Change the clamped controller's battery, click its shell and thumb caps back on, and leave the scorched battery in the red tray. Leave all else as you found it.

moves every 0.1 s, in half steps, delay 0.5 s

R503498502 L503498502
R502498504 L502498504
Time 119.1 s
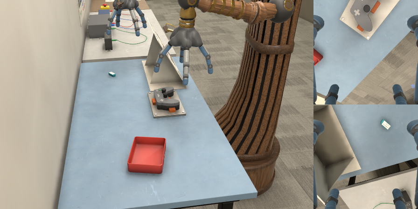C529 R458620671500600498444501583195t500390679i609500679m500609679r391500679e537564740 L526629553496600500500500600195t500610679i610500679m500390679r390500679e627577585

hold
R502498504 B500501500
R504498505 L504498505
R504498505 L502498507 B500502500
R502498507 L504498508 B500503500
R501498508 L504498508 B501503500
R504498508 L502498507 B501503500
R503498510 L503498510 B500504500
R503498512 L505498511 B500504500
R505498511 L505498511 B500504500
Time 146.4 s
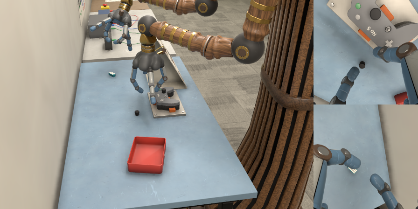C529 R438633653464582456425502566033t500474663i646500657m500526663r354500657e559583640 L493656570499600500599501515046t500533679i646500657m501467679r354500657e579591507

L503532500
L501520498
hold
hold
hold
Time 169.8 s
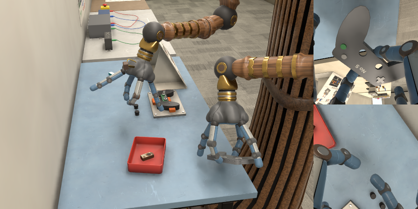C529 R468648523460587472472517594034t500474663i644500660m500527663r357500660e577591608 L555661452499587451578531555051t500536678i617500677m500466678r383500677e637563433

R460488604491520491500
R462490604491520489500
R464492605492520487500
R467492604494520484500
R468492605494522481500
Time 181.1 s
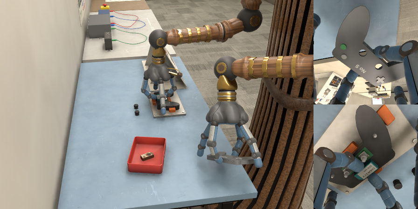C529 R500674575500600500401500485019t500481662i624500674m500520662r383500677e600591601 L555662452499587451578531555051t500536678i616500677m500465678r384500677e637563433

Ri505500496r491500493
Ri505500495r493500495
Rt500498502i505500495
Ri505500496r499500499
R502498501 L500498503
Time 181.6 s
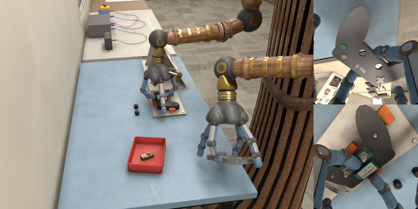C529 R500674575500600500401500485032t500474662i639500664m500526662r363500665e600591601 L555662452499587451578531555051t500536678i616500677m500465678r384500677e637563433

R502490501i505500496r499500498 L496494509
R500474503i505500496r496500497 L487490518500502500500
R499450504499502502500t500501500i503500497 L473490535503504500500
R494430505498502503500t500501499r496500496 L458490551504504498500e462532519
R475420514495504506500r499500499 L445490566507506497500e447542529
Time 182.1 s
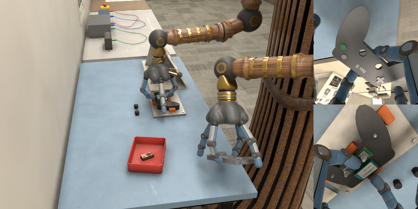C529 R500674575500600500401500485033t500474663i641500662m500526663r356500659e600591601 L555662452499587451578531555051t500536678i616500677m500465678r384500677e637563433

R452418525494504508500i503500497 L436490575508508496500e443548538
R434428536493506510500 L434492581509508494500e440548546
R421442544491506513500 L438494583511510495500e440542548
R417454551489508515500 L441494586512510497500e445538549
R417460556487508515500 L444494585512510497500e447536553
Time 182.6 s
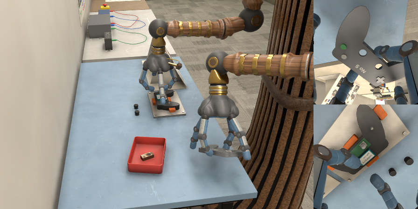C529 R499661576498600499401497486033t500473663i644500660m500526663r354500657e602591601 L547660461499589454580529553051t500536678i616500677m500465678r384500677e632568436

R421466561487508515500 L446496585512512497500e447532556
R425472567487508518500 L450496587512514497500e451530558
R431476576487508518500 L452496591514514498500e451526561
R436480582486508517500 L456496592514514498500e453522562
R443484589486508517500 L459498591514514498500e456520562
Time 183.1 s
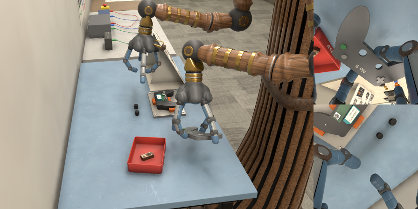C529 R478645587486599491401485493033t500474663i643500660m500526663r354500657e591592607 L529658484499593463586519548051t500536678i616500677m500465678r384500677e616580449

R449488594487508518500 L462498594514512498500e459516564
R458492596487508515500 L467498597514512498500e462512564
R463494599487508515500 L471500598514514498500e463510562
R465496600489508515500 L475500596513514499500
R463498599491506513500 L479500598513512499500
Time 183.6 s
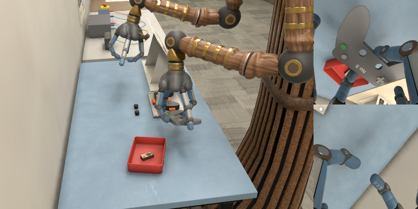C529 R457638607470593480405470503033t500474663i643500660m500526663r354500658e581592615 L515658509499597475592510538051t500536678i616500677m500465678r384500677e602588465

R462500586490504510500 L483500599513512499500
R462498569493504507500 L487502599513512499500
R472498546 L492502600512510501500
R484498525500502503500 L494504597512508501500
R494496508500502503500 L498506585510508500500
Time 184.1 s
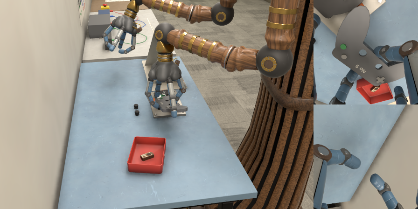C529 R443636637455585471410458515033t500474663i643500660m500526663r354500658e574590627 L506659540500599488596503526051t500536678i616500677m500465678r384500677e590592487

L501506570507506500500
L502506548506504502500
L501506526
L501504508
L502500501
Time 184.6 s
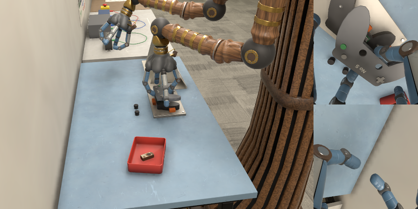C529 R436636649452582469412456519033t500474663i643500660m500526663r354500658e568587634 L503660568500600498599500517051t500536678i616500677m500465678r384500677e583592502

hold
hold
hold
hold
R502498497 L501498496
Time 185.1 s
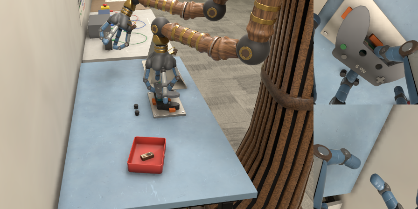C529 R436636649452582469413455519033t500474663i643500660m500526663r354500658e568587634 L503662576500600500599500515051t500536678i616500677m500465678r384500677e581591506

L502498494
hold
R502496497
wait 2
L502510497
L504522498
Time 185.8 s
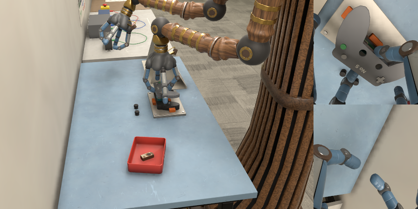C529 R436636649452582469413455519033t500474663i643500660m500526663r354500658e568587634 L503662575500600500599500515051t500536678i616500677m500465678r384500677e581591506

L504522498
L501516498
L501514498
L501512498
L502510497
L503506500
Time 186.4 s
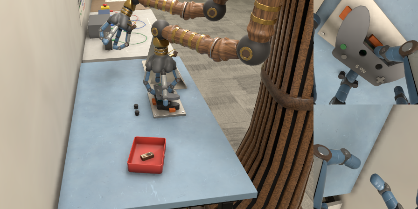C529 R436636649452582469413455519033t500474663i643500660m500526663r354500658e568587634 L503665575500600500599500515051t500536678i616500677m500465678r384500677e581591505

L503506500
L501508498
L502510497
L502512497
L502516497
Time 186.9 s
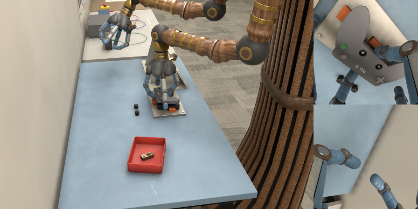C529 R436636649452582469413455519033t500474663i643500660m500526663r354500658e568587634 L503669575500600500599500515051t500536678i616500677m500465678r384500677e581591506

L502522497
L502522497
L502520497
hold
hold
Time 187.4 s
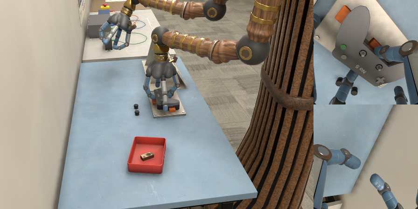C529 R436636649452582469413455519033t500474663i643500660m500526663r354500658e568587634 L503671575500600500599500515051t500536677i616500677m500465678r384500677e581591506

L502512497
L502504497
L502498497500500500500
L502492497
L502492497
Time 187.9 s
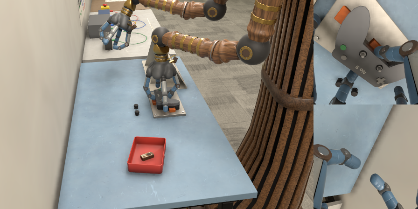C529 R436636649451582469413455519033t500474663i643500660m500526663r354500658e568587634 L503672575500600500599500515050t500535677i616500677m499465677r384500677e581591506

hold
hold
Lm500542473
Lt500477489m500533482
Lt500492497m500512495
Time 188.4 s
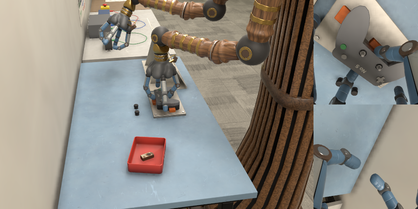C529 R436637649452582469412455519033t500474663i643500660m500526663r354500658e568587634 L503671575500600500599500515051t500536678i616500677m500465678r384500677e581591506

Lt500501500m500499500
Lt500501500
Lt500501500m500499500
Lt500501499m500499499
Lt500505499i506500497m500493499r494500497
Lt500508500i516500491m500492500r484500491
Lt500506501i517500491r483500491
Lt500502501i516500490m500497501r484500490
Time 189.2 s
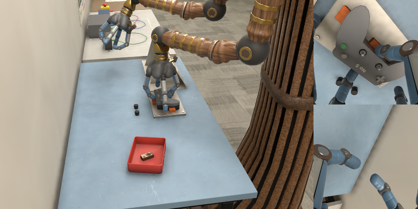C529 R436636649452582469413455519033t500474663i643500660m500526663r354500658e568587634 L503671575500600500599500515056t500538678i616500677m500463679r384500677e581591506

L503498500i514500490r486500490
L503488500i513500490r487500490
L501478498
L502474497
L502476497i502500498r498500498
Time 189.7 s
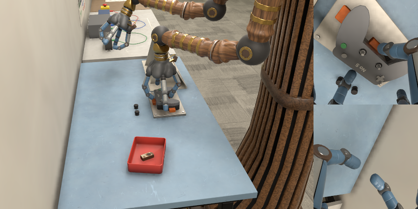C529 R436636649452582469413455519033t500474663i643500660m500526663r354500658e568587634 L503671575500600500599500515070t500545678i628500670m500456678r372500670e581591506

L501486498
hold
hold
hold
L502488497t500498500m500503500
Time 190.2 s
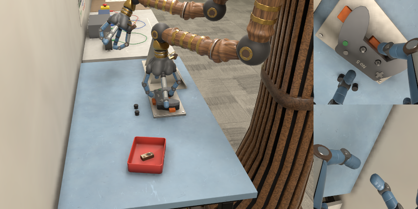C529 R436636649452582469413455519033t500474663i643500660m500526663r354500658e568587634 L503667575500600500599500515070t500545679i645500658m500455679r355500659e581591505

L500476497t500492500m500509500
L492462494t500489500m500512500
L479458492t500488500m500512500
L458478487t500495500m500504499
L438506483t500492497i497500503m500513495r502500502
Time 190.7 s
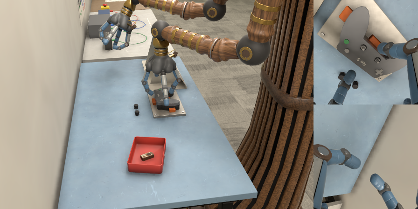C529 R436636649452582469413455519033t500474663i643500660m500526663r354500658e568587634 L503665575500600500599500515070t500545679i646500657m500455679r354500658e581591505

L426530479t500498500i501500500m500503500r499500500e465488549
L422544475t500496501m500503501
L431544480t500500501i501500499m500498501
L440536481t500489495i497500502m500516493r504500504
L459524485t500499500i501500499m500501500r501500500
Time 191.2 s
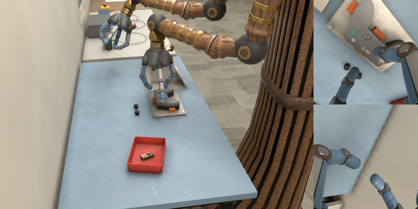C529 R436636649452582469413455519033t500474663i643500660m500526663r354500658e568587634 L496658573500600500599500515045t500532679i646500657m500468679r354500657e577590510

L477512488t500494498i501500499m500508497r502500502
L492504494t500491496i499500501m500511494r505500504
Lt500503502i505500496m500495503r498500498
Lr498500498
Li505500496m500488506
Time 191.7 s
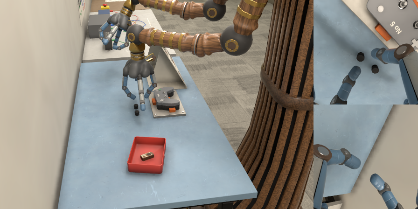C529 R436636649452582469413455519033t500474663i643500660m500526663r354500658e568587634 L476669569501600500599499515026t500524676i642500661m500478675r355500659e567586520

L501500498i503500497
L501506498t500501500
L503514500
L503526500
L503534500
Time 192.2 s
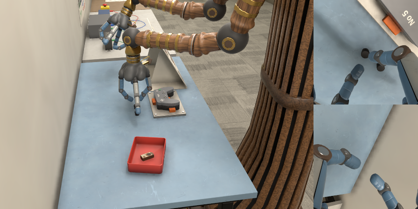C529 R436636649452582469413455519033t500474663i643500660m500526663r354500658e568587634 L474670568500600500599500515027t500524678i643500660m500478677r356500659e566586520

L503528500
L501516498
L501506498
L503500500500500500500
hold
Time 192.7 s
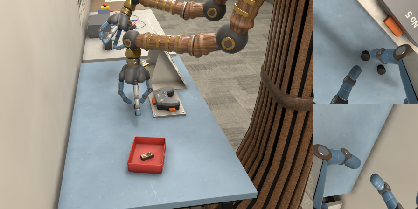C529 R436636649452582469413455519033t500474663i643500660m500526663r354500658e568587634 L474674568500600500599500515035t500527679i646500657m500473679r354500658e566586521

hold
L502500497t500497500m500503500
Lt500495500m500505500
Lt500495500
Lt500495500m500505500
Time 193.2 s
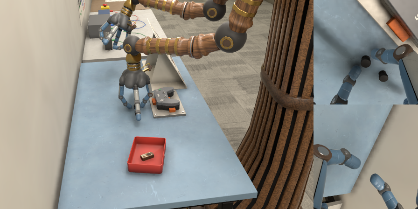C529 R436636649452582469413455519033t500474663i643500660m500526663r354500658e568587634 L474678568500600500599500515035t500527679i646500657m500472679r354500658e565585522

Lt500495500m500505500
Lt500495500m500505500
Lt500495500m500506500
Lt500495500m500506500
L501498498t500489494i497500503m500516491r503500502
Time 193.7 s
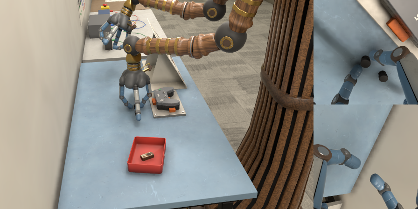C529 R436636649452582469413455519033t500474663i643500660m500526663r354500658e568587634 L474679568500600500599500515025t500522679i646500657m500477679r354500658e565585521

Lt500478485i493500506m500532477r508500506
L501498498t500470477m500543464
L501488498t500472479i492500506m500540467r508500506
L504474498t500472480i492500506m501541467r508500506
L512454501t500473481i492500506m501540468r508500505
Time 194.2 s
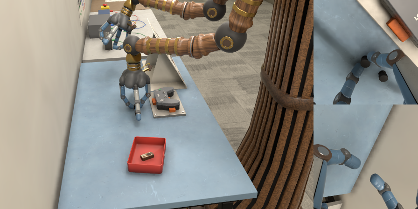C529 R436636649452582469413455519033t500474663i643500660m500526663r354500658e568587634 L474678568500600500599500515016t500517680i646500657m500481681r354500658e565585521

L523440506i492500505r508500505
L549444518i492500505r508500505
L573454528i492500505r507500504
L587470533i492500505r507500504
L592484537i492500505r507500504
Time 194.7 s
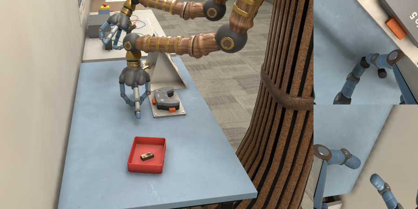C529 R436636649452582469413455519033t500474663i643500660m500526663r354500658e568587634 L474674568500600500599500515009t500514677i635500666m500485677r366500666e566586521

L586494535
L572500527i497500501r506500503
L550502519
L532502511
L515500503i497500501r502500501
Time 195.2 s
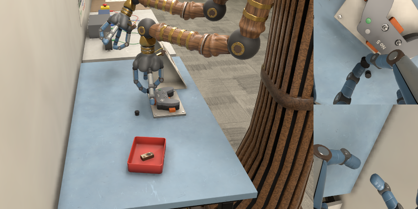C529 R436636649452582469413455519033t500474663i643500660m500526663r354500658e568587634 L491662575499600500599501515009t500514677i624500674m500485677r377500673e575589514

hold
hold
L504504498
L506508499
L506508499
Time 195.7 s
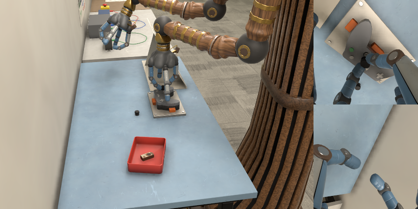C529 R436636649452582469413455519033t500474663i643500660m500526663r354500658e568587634 L506662581500600500599500515010t500514677i619500676m500485678r383500676e581591508

L504506498
L502506497
L501508498
L502508501
L502504501m501542466
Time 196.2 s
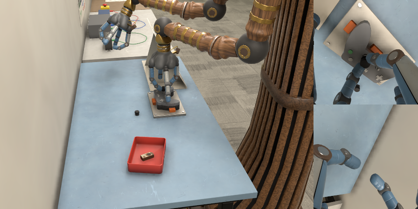C529 R436636649452582469413455519033t500474663i643500660m500526663r354500658e568587634 L506664581500600500599500515012t500515678i616500677m500484678r384500677e581591508

L502504497
L504506495
L502508497
L502512497
L503512500
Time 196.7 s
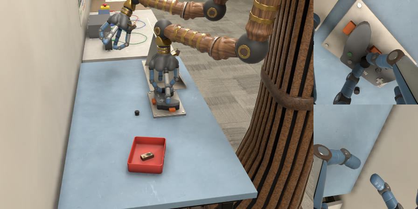C529 R436636649452582469413455519033t500474663i643500660m500526663r354500658e568587634 L506666581500600500599500515013t500515678i616500677m499483679r384500677e581591508

hold
hold
hold
L504500498
L504492498
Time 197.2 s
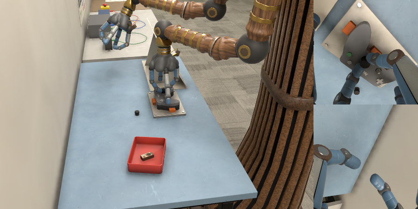C529 R436636649452582469413455519033t500474663i643500660m500526663r354500658e568587634 L506666581500600500599500515013t500515678i616500677m499483678r384500677e581591508

hold
L503494500
hold
hold
Lt500478486m501534476
Lt500492496m500513493
